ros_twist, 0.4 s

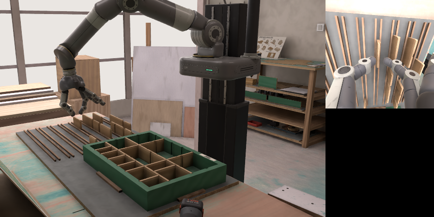R 480 -439 98, -11 2 -99, -97 20 11, 17, tips 0 -21 176, 30 122 159, 0 19 178, -30 124 157. Base. Camera 1335 907 502, -71 -66 -25, -68 73 0

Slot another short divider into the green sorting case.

twist: {linear: {x: 0.000, y: 0.002, z: -0.058}, angular: {x: 0.00, y: 0.00, z: 0.00}}
gripper: {position: 0.013}
thumb: {thumb_x: 0.000, thumb_y: 0.003, thumb_z: -0.001}
index: {index_x: 0.000, index_y: -0.003, index_z: 0.003}
middle: {middle_x: 0.000, middle_y: -0.010, middle_z: -0.004}
ring: {ring_x: 0.000, ring_y: 0.000, ring_z: 0.000}
cmd_vel: {linear: {x: 0.000, y: 0.000}, angular: {z: 0.000}}
